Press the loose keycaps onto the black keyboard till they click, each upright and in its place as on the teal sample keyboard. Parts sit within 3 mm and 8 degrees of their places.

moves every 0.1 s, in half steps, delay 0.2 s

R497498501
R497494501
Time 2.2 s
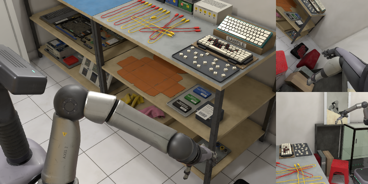C539 R536705414500600500579500562081t513490603i518589604m503590605r489590602e452631408

R497484501e500484500
R499468502e500468500
R499450502e500454500
R497438501e497450501
R498436499e496448501
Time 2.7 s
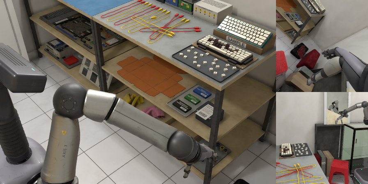C539 R536703414500600500579500562081t513490603i518589604m503590605r489590602e452629408

R498442499e497450501
R499450502e500450500
R499450502e500450500
R499452502e500450500
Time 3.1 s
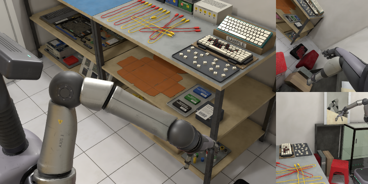C539 R536692414500600500579500562081t513490603i518589604m503590605r489590602e452620408

R497450501e500450500
R497450501e500450500
R497452501e500450500
R497462501e504450499
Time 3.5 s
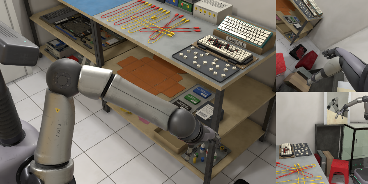C539 R536683414500600500579500562081t513490603i518589604m503590605r489590602e452611408

hold
hold
hold
hold
